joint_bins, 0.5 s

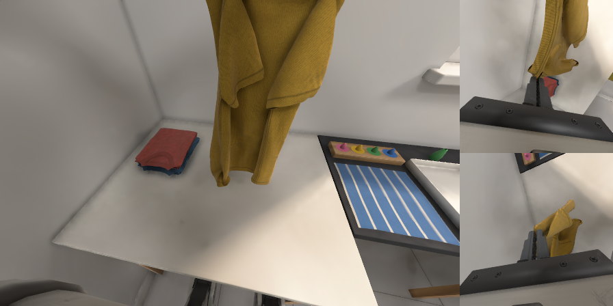R joints 150 24 -101 88 -62 93 -27, 412 -73 467, 48 2 -88, -88 1 -48, 4. L joints 143 26 -92 89 112 -98 -26, 414 83 466, 48 -2 -88, -88 1 -48, 3. Torso joints 302. Base. Camera 120 14 438, 70 12 -70, 17 -99 0

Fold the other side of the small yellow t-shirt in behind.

128 129 128 128 129 128 127 15 128 128 128 128 128 128 128 0 128 128 128 128
